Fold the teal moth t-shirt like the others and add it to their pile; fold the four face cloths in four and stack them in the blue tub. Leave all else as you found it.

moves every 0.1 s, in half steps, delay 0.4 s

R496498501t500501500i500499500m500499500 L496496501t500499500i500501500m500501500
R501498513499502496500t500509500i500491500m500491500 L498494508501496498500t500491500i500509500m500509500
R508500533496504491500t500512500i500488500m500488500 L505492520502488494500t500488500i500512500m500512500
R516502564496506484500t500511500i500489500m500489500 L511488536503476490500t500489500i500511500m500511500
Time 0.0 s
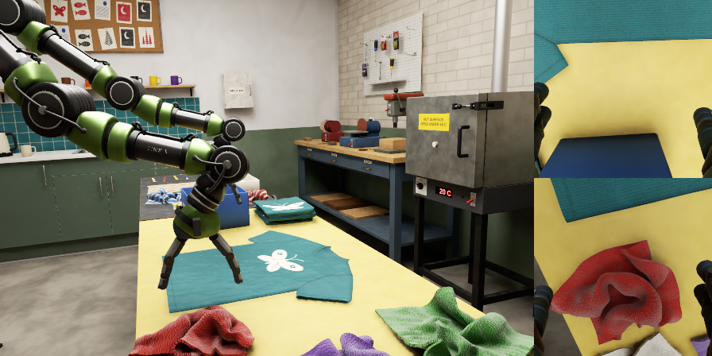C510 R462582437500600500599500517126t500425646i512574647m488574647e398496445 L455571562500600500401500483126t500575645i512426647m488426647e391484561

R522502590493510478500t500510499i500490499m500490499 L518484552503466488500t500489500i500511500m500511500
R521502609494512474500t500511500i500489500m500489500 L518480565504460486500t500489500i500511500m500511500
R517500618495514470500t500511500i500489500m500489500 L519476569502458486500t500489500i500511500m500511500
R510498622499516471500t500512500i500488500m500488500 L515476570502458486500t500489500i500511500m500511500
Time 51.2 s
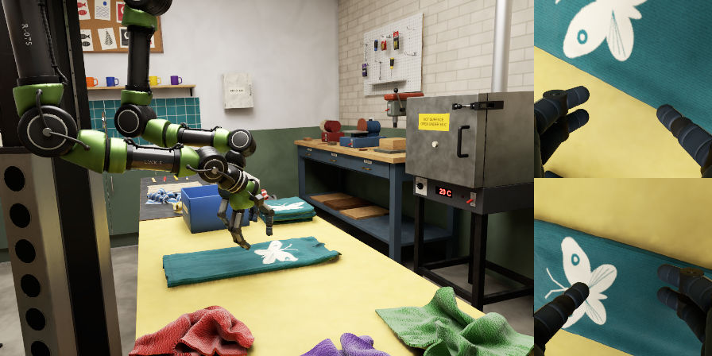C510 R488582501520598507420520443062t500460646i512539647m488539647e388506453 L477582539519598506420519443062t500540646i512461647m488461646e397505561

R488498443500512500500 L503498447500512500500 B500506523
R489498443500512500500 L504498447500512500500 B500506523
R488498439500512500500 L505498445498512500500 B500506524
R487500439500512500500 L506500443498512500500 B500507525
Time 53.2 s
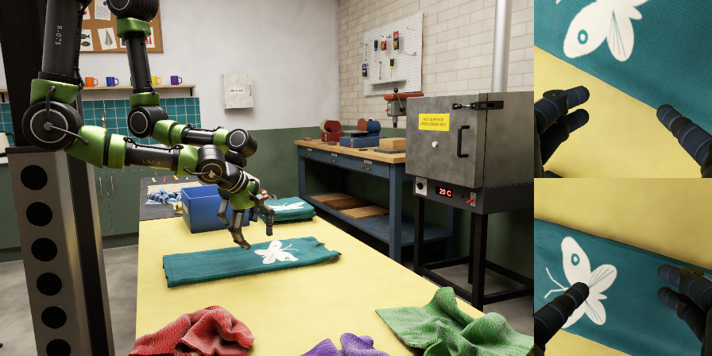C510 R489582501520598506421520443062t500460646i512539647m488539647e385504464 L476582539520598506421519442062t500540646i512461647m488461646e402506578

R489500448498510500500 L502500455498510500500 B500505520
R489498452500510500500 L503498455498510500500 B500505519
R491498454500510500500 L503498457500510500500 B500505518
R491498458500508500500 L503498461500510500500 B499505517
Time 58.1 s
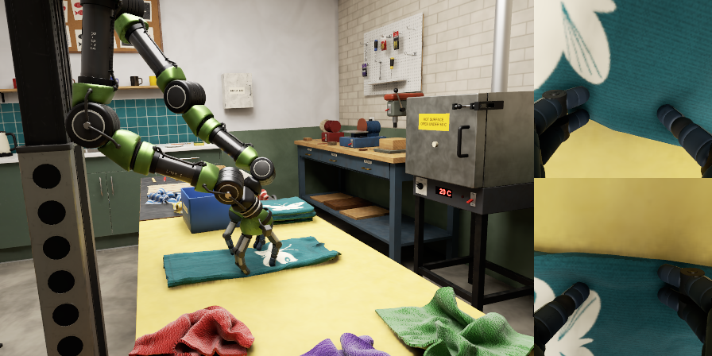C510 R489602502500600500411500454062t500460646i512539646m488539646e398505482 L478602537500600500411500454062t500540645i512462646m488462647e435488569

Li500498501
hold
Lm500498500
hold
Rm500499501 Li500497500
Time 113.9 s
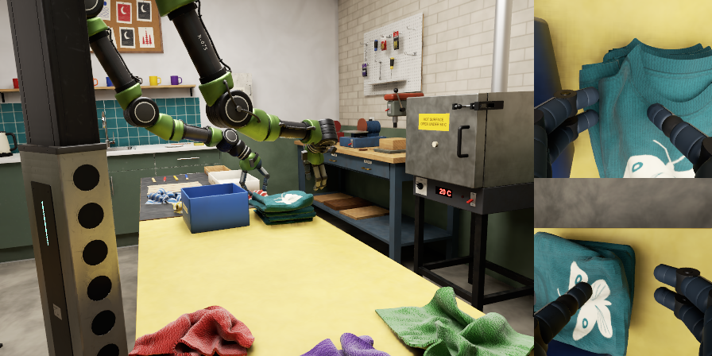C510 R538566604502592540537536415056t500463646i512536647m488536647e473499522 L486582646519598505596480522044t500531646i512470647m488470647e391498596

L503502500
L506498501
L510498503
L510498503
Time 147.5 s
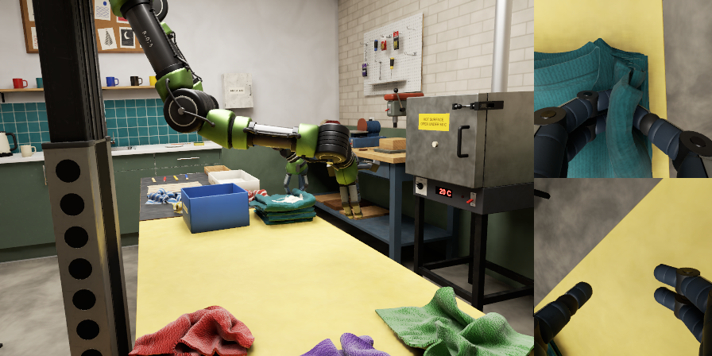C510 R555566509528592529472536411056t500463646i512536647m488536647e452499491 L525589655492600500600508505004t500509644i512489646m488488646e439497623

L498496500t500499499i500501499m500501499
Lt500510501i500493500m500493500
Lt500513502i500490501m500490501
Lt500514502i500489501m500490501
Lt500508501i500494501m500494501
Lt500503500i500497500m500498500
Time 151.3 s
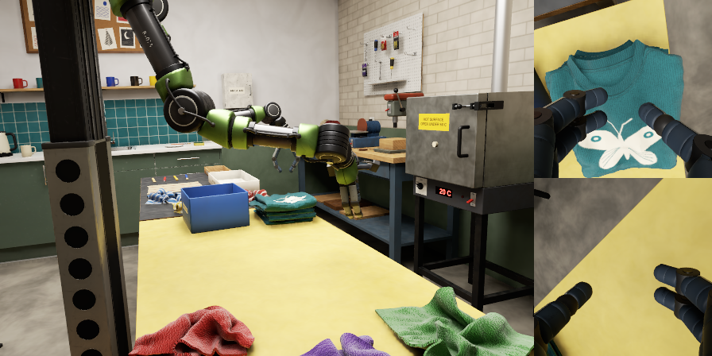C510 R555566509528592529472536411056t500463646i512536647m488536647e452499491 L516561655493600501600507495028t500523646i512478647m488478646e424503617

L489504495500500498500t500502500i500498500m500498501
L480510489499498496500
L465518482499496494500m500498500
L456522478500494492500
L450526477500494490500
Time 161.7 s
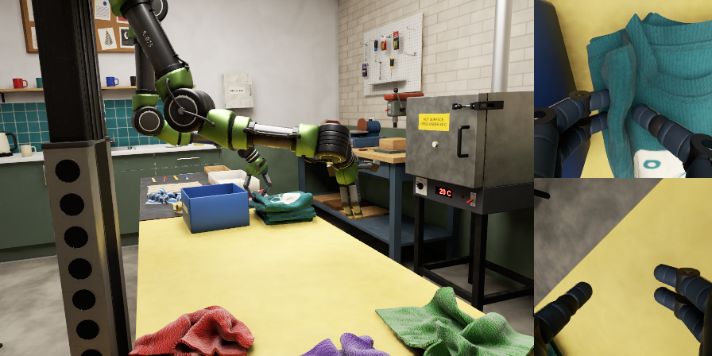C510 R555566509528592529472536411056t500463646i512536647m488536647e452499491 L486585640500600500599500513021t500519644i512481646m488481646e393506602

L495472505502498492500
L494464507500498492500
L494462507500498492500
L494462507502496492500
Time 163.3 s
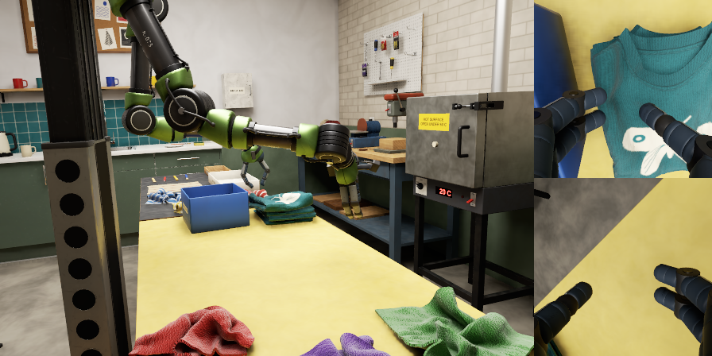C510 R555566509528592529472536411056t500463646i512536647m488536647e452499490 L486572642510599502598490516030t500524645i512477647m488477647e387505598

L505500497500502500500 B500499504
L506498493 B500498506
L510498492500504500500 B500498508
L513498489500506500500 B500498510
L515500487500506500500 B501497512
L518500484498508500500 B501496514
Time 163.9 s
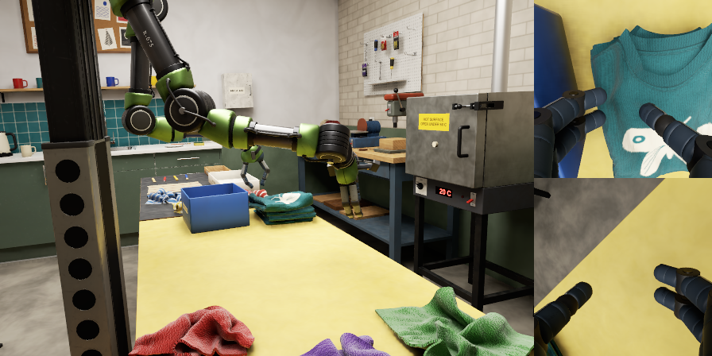C510 R556566510527592529473536411056t500463646i512536647m488536647e453499491 L486573642510599502598490516030t500524645i512477647m488477647e387505599

L521500483498508500500 B501496517
L524498480500508500500 B500496518
L525498478500510500500 B500495519
L528498477500510500500 B500495520
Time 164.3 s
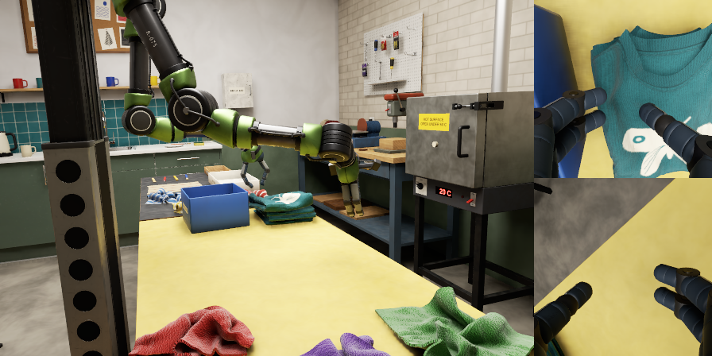C510 R557566514527592530475536410056t500463646i512536647m488536647e455499492 L486573642510599502598490516030t500524645i512477647m488477647e387505599

L528498477500510500500 B501495522
L529498476500510500500 B501494523
L532500475501512498500 B501494523
L534498472499512497500 B501494524
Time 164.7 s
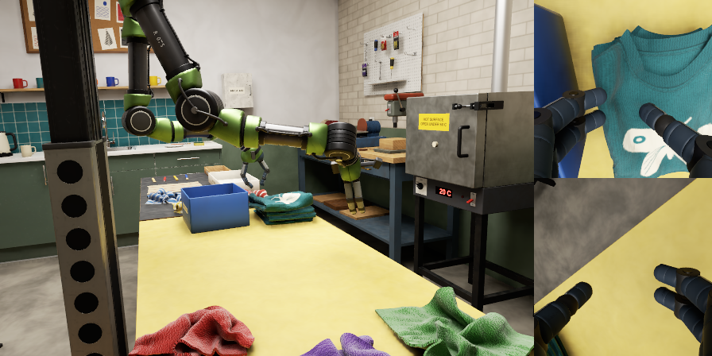C510 R559566521525592531480536409056t500463646i512536647m488536647e458499493 L485573642510599502598490516030t500524645i512477647m488477647e387506598

L532498472498512499500 B501494524
L533498472500512500500 B501494524
L533498473500512500500 B501494524
L534500474500512500500 B501494525
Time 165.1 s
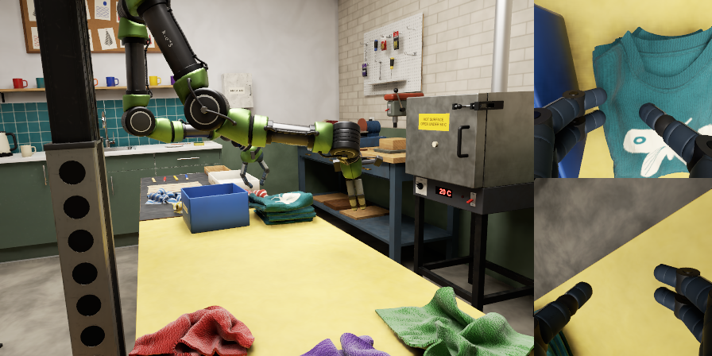C510 R562566531523592533486536408056t500463646i512536647m488536647e462499496 L485573642510599502598490517030t500524645i512477647m488477647e387506598

L533500473498512499500 B500494524
L533498474500512500500 B500494523
L532498474500512500500 B501494522
L529498475500512500500 B501495522
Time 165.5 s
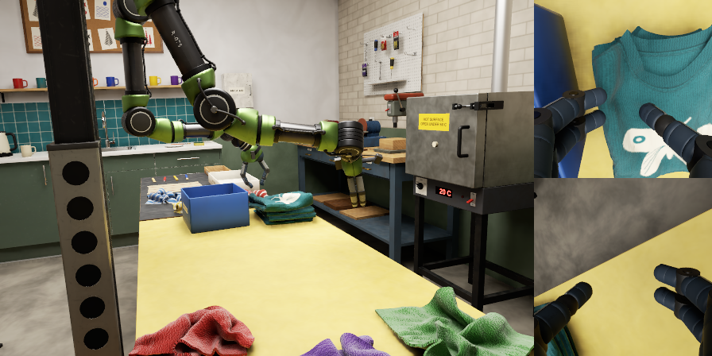C510 R563566541520592534493536407056t500463646i512536647m488536647e466499499 L485572642510599502598490517030t500524645i512477647m488477647e387506598

L529500477498510499500 B501495520
L526498478499510497500 B501495519
L521500480500508500500 B501496517
L522498480500508500500 B500497516
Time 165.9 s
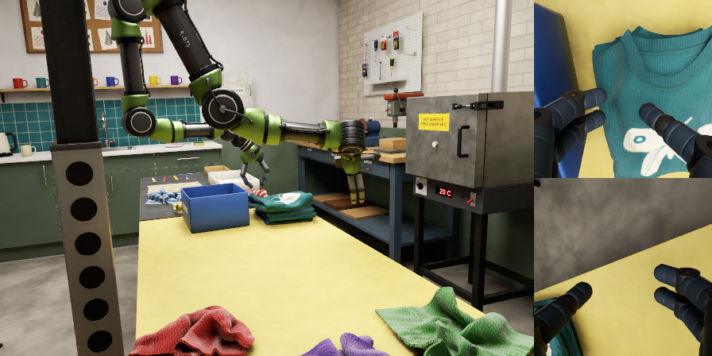C510 R564566550518592536500536407056t500463646i512536647m488536647e470499502 L485573642510600502598490517030t500524645i512477647m488477647e387506597

L520498484500508500500 B500497514
L516498487 B500497512
L513498487500506500500 B500497510
L510500490 B500498508
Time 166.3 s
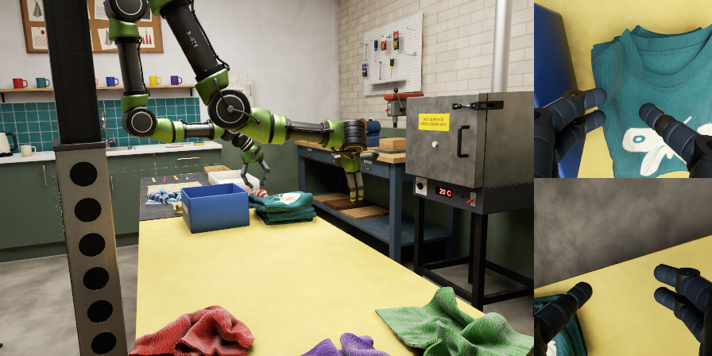C510 R564566559516592537505536407056t500463646i512536647m488536647e474499505 L486573642510600502598490516030t500524645i512477647m488477647e388506596

L507500493500504500500 B500498506
L503500495 B500499504
L502498497
hold
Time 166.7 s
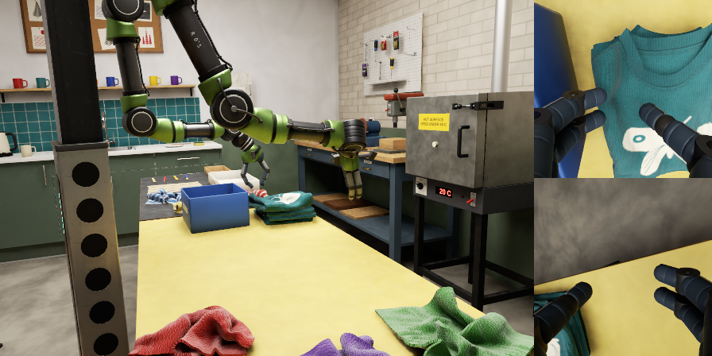C510 R564566563515592537508536407056t500463646i512536647m488536647e475499506 L486572642510599502598490516030t500524645i512477647m488477647e388506596

hold
hold
hold
hold
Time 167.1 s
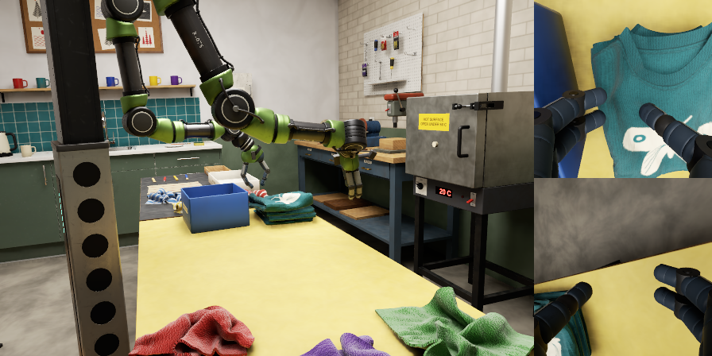C510 R564566564514592537509536407056t500463646i512536647m488536647e476499507 L486573642510600502598490516030t500524645i512477647m488477647e388506596

R498496499e500510500 Le502510501
Re498518499 Le500518500
Re496526499 Le500526500
Re496530499 L497496500e500528500
Re496534499 Le500534500
Re496540499 Le500538500
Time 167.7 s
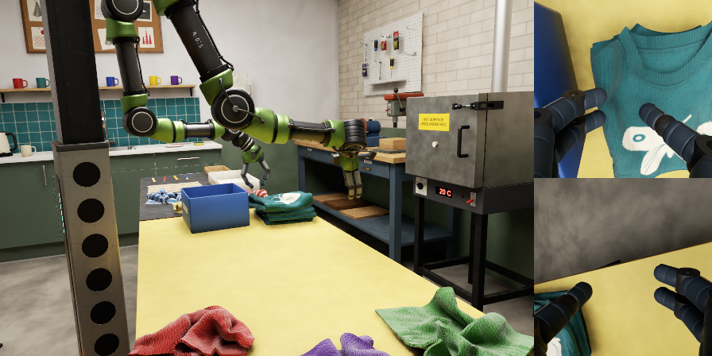C510 R564566564514592537509536407056t500463646i512536647m488536647e476500507 L486573642510599502598490516030t500524645i512477647m488477647e388508596

Re496544499 Le500544500
Re496548499 Le502546501
Re497550500 Le502550501
Re498552499 Le503552502
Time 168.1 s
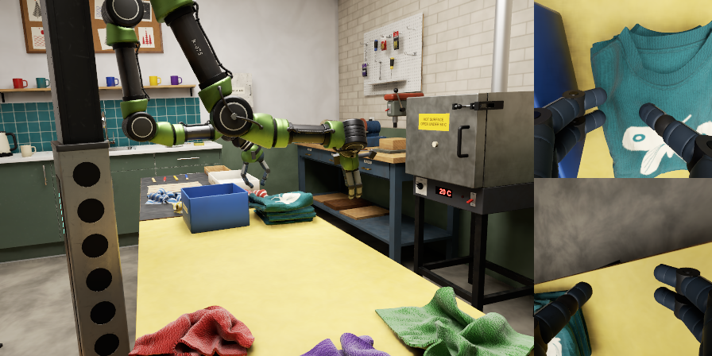C510 R564566564514592537509536407056t500463646i512536647m488536647e475504507 L486572642510599502598490516030t500524645i512477647m488477647e388511595

Re500552500 L498498499e505552503
Re502552501 Le505552503
Re503552502 Le507552505
Re504552501 Le509552504
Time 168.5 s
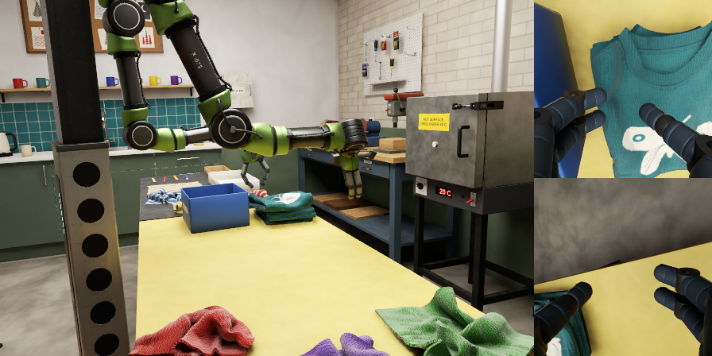C510 R564566564514592537509536407056t500463646i512536647m488536647e474512506 L486572642510599502598490516030t500524645i512477647m488477647e387519595

Re506552502 Le511552505
Re506550502 Le511552505
Re508550503 Le513552506
Re509550501 Le514552508
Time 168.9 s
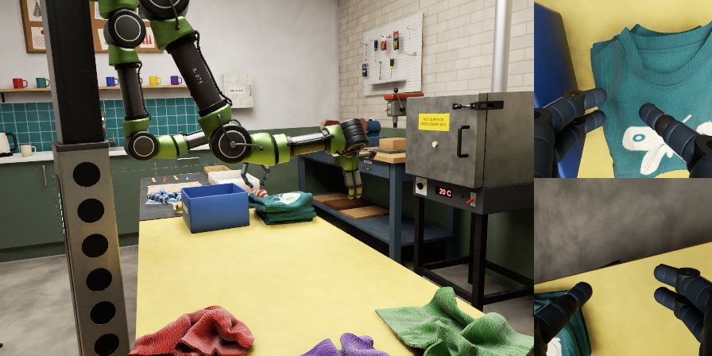C510 R564566564514592537509536407056t500463646i512536647m488536647e473522506 L486572642510599502598490516030t500524645i512477647m488477647e388528596

Re510550503 Le514552508
Re510546503 Le514550508
R497500500e510540503 L498500499e514542508
Re509532501 Le513534506
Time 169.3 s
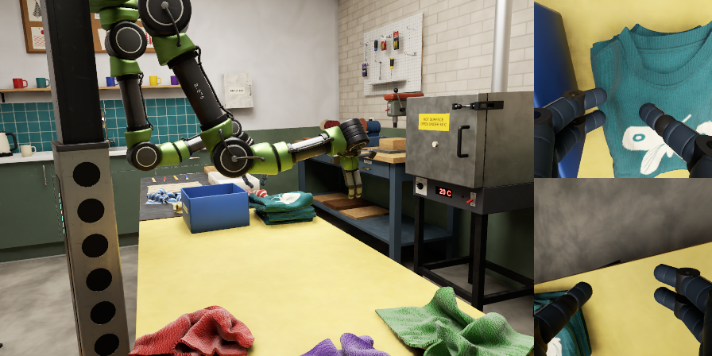C510 R564565564514592537509536407056t500463646i512536647m488536647e474532507 L486572642510599502598490516030t500524645i512477647m488477647e390539597

Re508524503 Le511526505
L497500500
R498500499e506514502 Le507514505
hold
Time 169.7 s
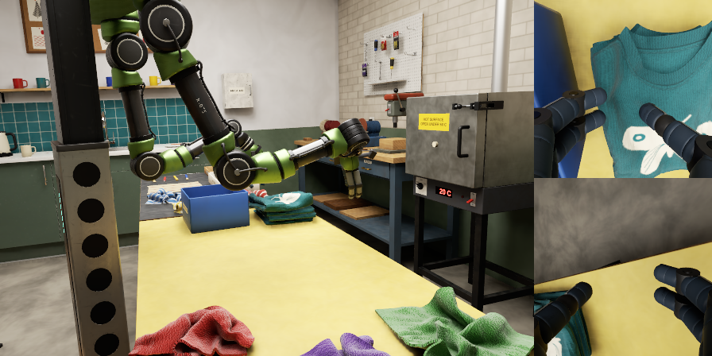C510 R564566564514592537509536407056t500463646i512536647m488536647e475540507 L486572642510599502598490516030t500524645i512477647m488477647e391547598

hold
hold
L498500499
hold
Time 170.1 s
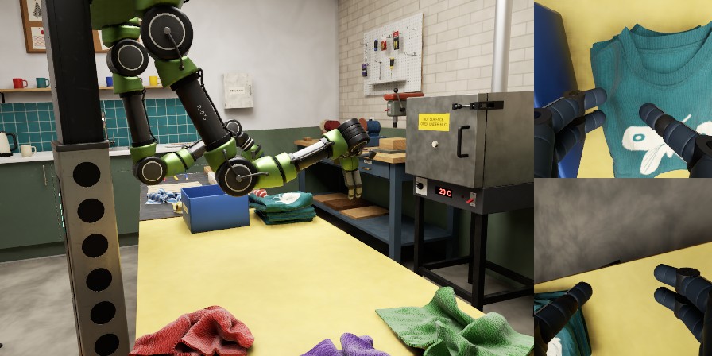C510 R564566564514592537509536407056t500463646i512536647m488536647e476542507 L486572642510599502598490516030t500524645i512477647m488477647e392549598

hold
R492500519498500499500t500505500i500495500m500492500 L497500500500506500500t500504500i500497500m500497500
R482502539496500499500m500490500 L499500502500512500500
R472504566493500500500t500505500i500495500m500495500 L498500503502522501500
R466504586491498499500t500505500i500495500m500495500 L497500505500528503500t500501500
R460504597491498499500t500505500i500495500 L495502507500532503500
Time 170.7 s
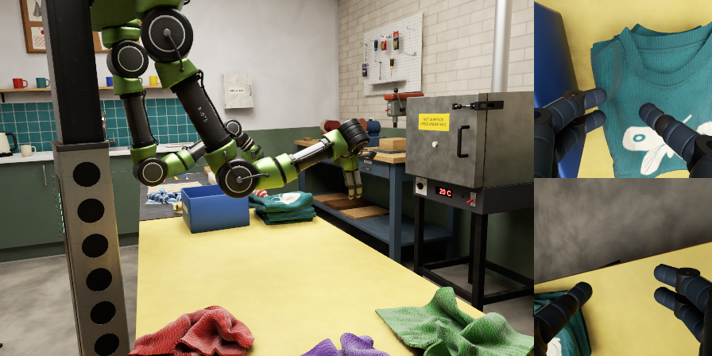C510 R564566564514592537509536407056t500463646i512536647m488536647e476543507 L486573642510599502598490516030t500524645i512477647m488477647e392550598

R460504601490498497500t500503499i500498499 L498500506500532503500
R460506601488500499500t500511497i500491498m500491498 L497500505500534503500
R460506601488500499500t500504499i500497499m500497499 L497500505502534504500
R458506600491500499500t500510498i500492499m500492498 L497502505502534504500
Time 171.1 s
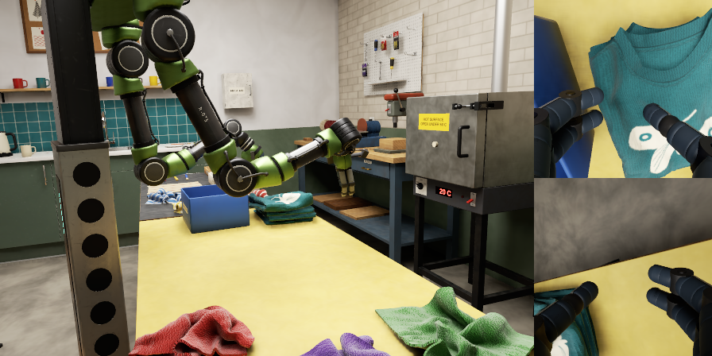C510 R559567577514593533509532406042t500470646i512529647m488528647e475543512 L486573642509600501600491501036t500527645i512474647m488474647e394549600

R458506600491498499500t500496502i500502501m500504501 L498500503500532503500
R458506600491498499500i500502501 L498500503500532503500
R460506601490498497500 L497500505500532503500
R460504601490500497500 L497500505500534503500
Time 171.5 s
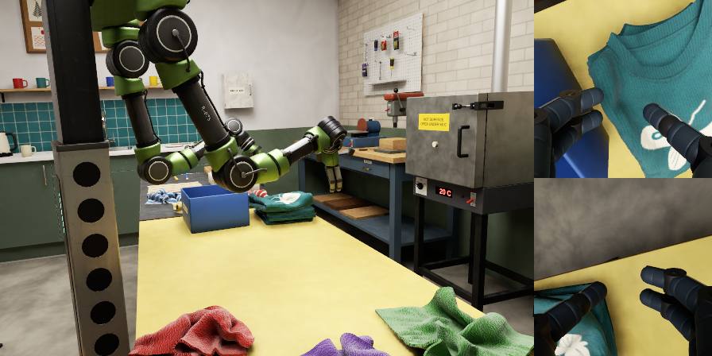C510 R553568592515595527510526404030t500477644i512524646m488522646e474542517 L485573643507600500598493483036t500527645i512474647m488474647e396549601

R458506600488500499500t500499500 L498500503500534503500
R459504599490500500500 L496500502500534503500
R461504600491498499500 L498500503502534504500
R461504600491498499500 L498500503502534504500
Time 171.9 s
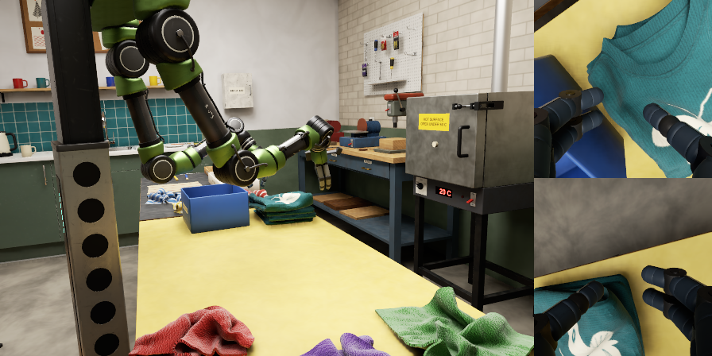C510 R546569610515597521511520403035t500473646i512525646m488525647e475539526 L485573644505600500593495465036t500527645i512474647m488474647e399548604

R459506599491498499500 L498500503500532503500
R459506599491498499500 L498500503500532503500
R460506597491498499500 L496500502500532503500
R462504591491500499500 L496500502500530503500
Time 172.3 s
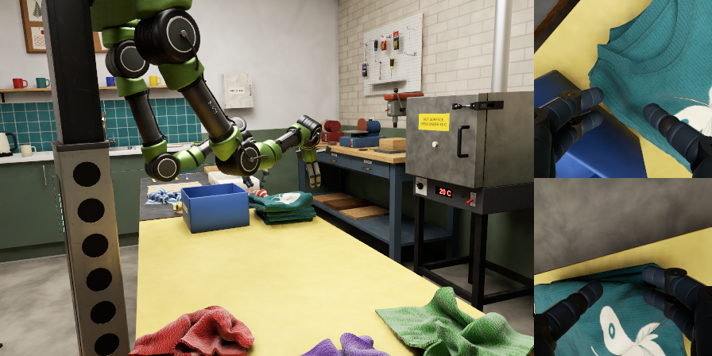C510 R540571627516598515511513402036t500473646i512526646m488526647e476534536 L485574645503600499585497447036t500527645i512474647m488474647e402547606

R466502582491500499500 L499500502500528503500
R473502562 L499500502502522501500
R480500545496500499500 L498500499502516501500
R488500523 L498498499
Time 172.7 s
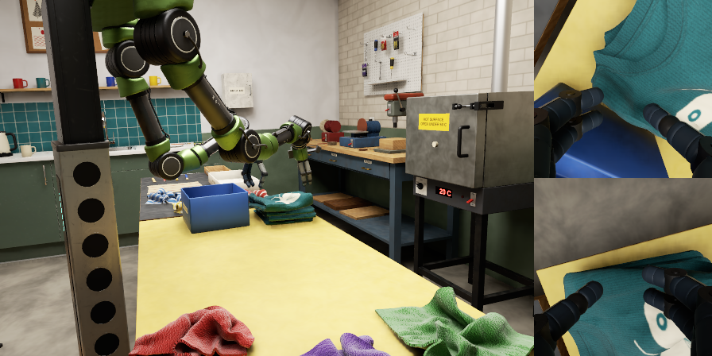C510 R533572646516598508512507401036t500473646i512526646m488526647e477524552 L484574646501600500571499430036t500527645i512474647m488474647e405546609

hold
R497498500
hold
hold
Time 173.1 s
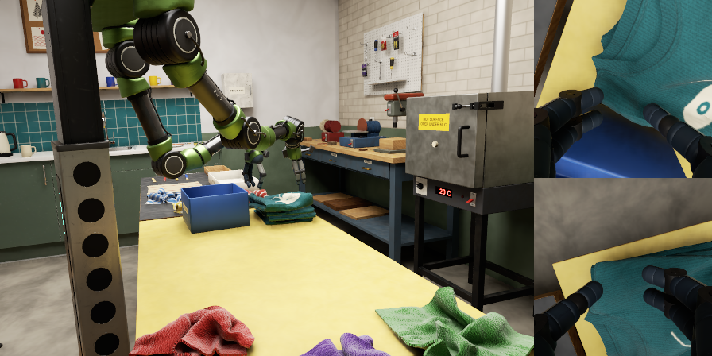C510 R529573655516599505512503401036t500473646i512526646m488526647e477517559 L484574646500600500564500423036t500527645i512474647m488474647e407546610

hold
hold
R499498494
R500500493
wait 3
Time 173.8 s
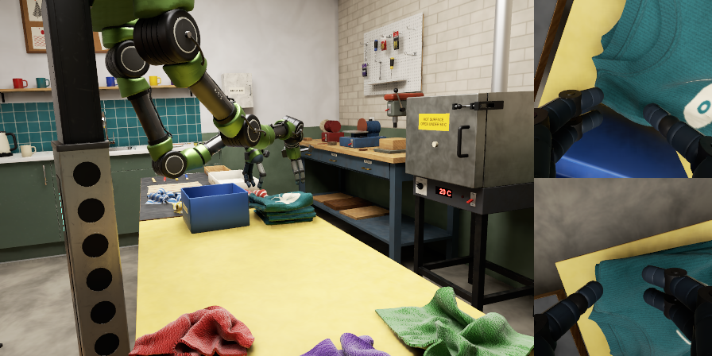C510 R529573656516599505512503401036t500473646i512526646m488526647e477516561 L484574646500600500563500423036t500527645i512474647m488474647e407546611

R500502497500498500500 L498504496
R497510498 L498510496
R494518498 L497518498
R491526499499498502500 L497522498
R490530500 L497524498
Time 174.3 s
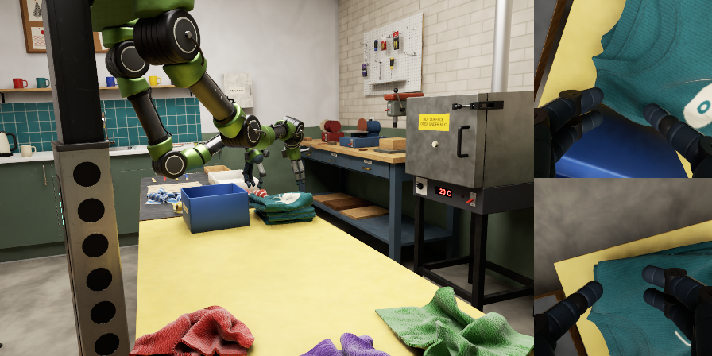C510 R529573655516599505512503401036t500473646i512526646m488526647e477516560 L484574646500600500563500423036t500527645i512474647m488474647e407546611

R490530500499498502500 L497526498
R490530500499498502500 L497526498
R490530500500498503500 L497526498
R490530500500498503500 L497526498
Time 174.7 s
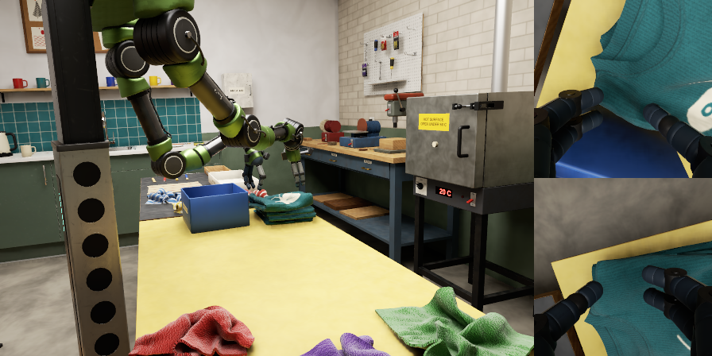C510 R528576655516599505513503401036t500473646i512526646m488526647e477516561 L484577646500600500563500423036t500527645i512474647m488474647e406546610

R490530500 L497526498
R491526499499498502500 L498524499
R493524500 L498522499
R494518498 L498516499
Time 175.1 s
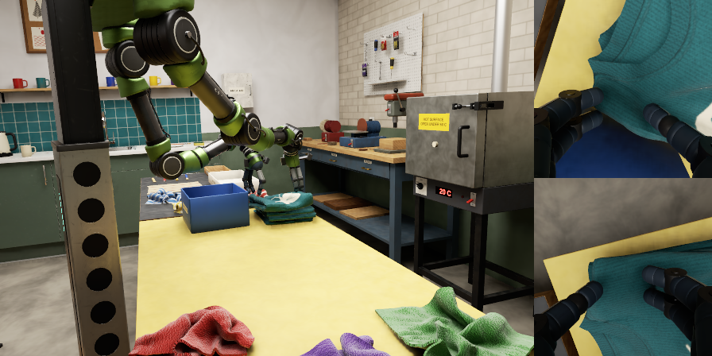C510 R527581656515599504514502401036t500473646i512526646m488526647e477514562 L484581646500600500563500423036t500527645i512474647m488474647e405546609

R496512499 L497512498
R497506498
hold
hold
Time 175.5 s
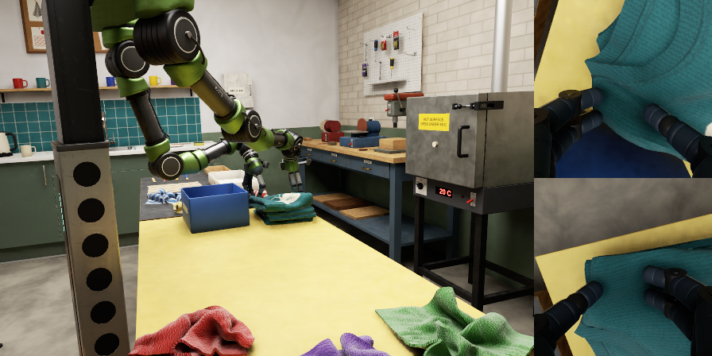C510 R525587657514599504515502401036t500473646i512526646m488526647e478512564 L483586646500600500563500423036t500527645i512474647m488474647e404547609

R498498496
hold
hold
hold
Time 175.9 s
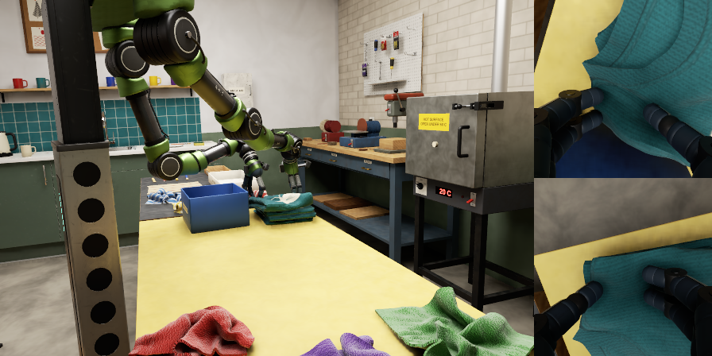C510 R525589657514599504516502401036t500473646i512526646m488526647e478511565 L483588646500600500563500423036t500527645i512474647m488474647e404547608

hold
L501498496
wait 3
Rt500505500i500496500m500496500 Lt500496500i500504500m500505500
Ri500495500m500495500 Li500505500
Rt500505500m500495500 Lt500496500i500505500m500505500
Rt500505500i500495500m500495500 Lt500496500i500505500m500506500
Rt500505500i500495500m500495500 Lt500496500i500505500m500506500
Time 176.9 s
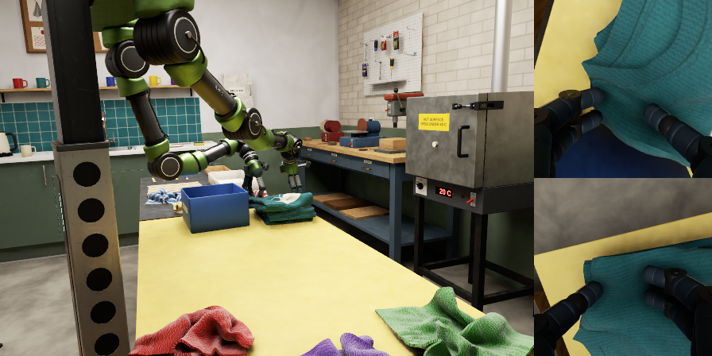C510 R525589657514599504516502401036t500473646i512526646m488526647e478511565 L483588646500600500563500423036t500527645i512474647m488474647e404547608

Rt500505500i500495500m500495500 Lt500496500i500505500m500506500
Rt500506500i500495500m500495500 Lt500496500i500505500m500506500
Rt500506500i500495500m500495500 Lt500496500i500505500m500506500
Rt500506500i500495500m500495500 Lt500496501i500505500m500506500
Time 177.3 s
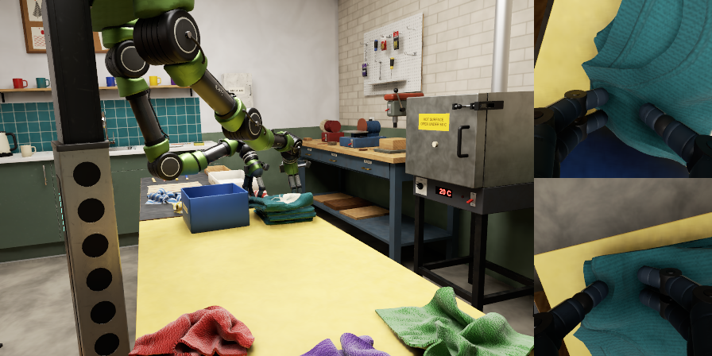C510 R525589657514599504516502401026t500478646i512521647m488521647e478511565 L483588646500600500563500423027t500523645i512479647m488480647e404547608

Rt500506500i500495500m500494500 Lt500496501i500505500m500506500
Rt500506500i500495500m500494500 Lt500495500i500506500m500506500
Rt500506500i500495500m500494500 Lt500494500i500506500m500506500
Rt500506499i500494499m500493499 Lt500494500i500506500m500506500
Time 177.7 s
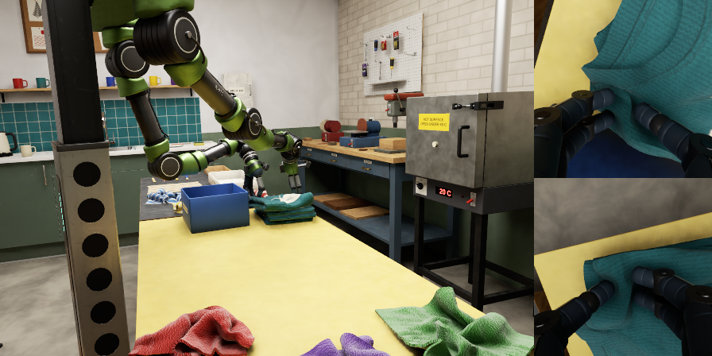C510 R525589657514599504516502401014t500485646i512516647m488516647e478511565 L483588646500600500563500423016t500518645i512485647m488486647e404547608

Rt500507499i500494499m500493499 Lt500494500i500506500m500507500
Rt500507499i500493499m500493499 Lt500493499i500506499m500506499
Rt500502499m500492499 Lt500492499i500507499
Ri500492499m500497499 Lt500487494i500510496m500511495
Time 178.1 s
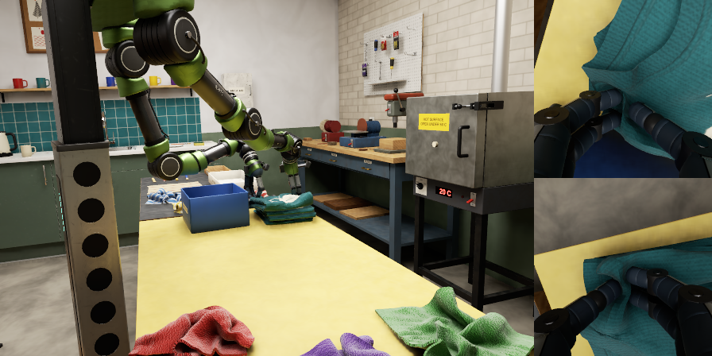C510 R525589657514599504516502401004t500490646i512511647m488511647e478511565 L483588646500600500563500423004t500513646i512491647m488493647e404547608

Ri500491498m500497498 Lt500477488i500518491m500519490
Rt500506498i500496498m500495498 Lt500470481i500525486m500525486
Rt500515493i500490495m500487495
Rt500524487i500483491m500480491
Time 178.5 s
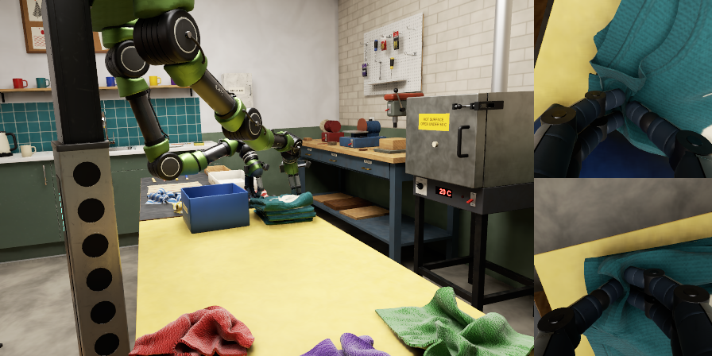C510 R525589657514599504516502401001t500492647i512509648m488509649e478511565 L483588646500600500563500423000t500511647i512493648m488495648e404547608

Rt500530482i500477487m500475487 Lt500470482
hold
Rt500528483i500478488
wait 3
R499492494 L501494496
